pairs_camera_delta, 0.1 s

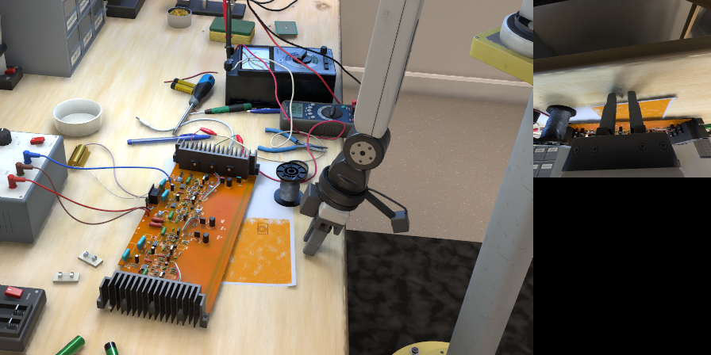R 66 94 1028, -35 74 58, -8 59 -80, 16. Camera 698, 6 -80 -60

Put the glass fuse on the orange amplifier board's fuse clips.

position x=+0 y=+1 z=+1
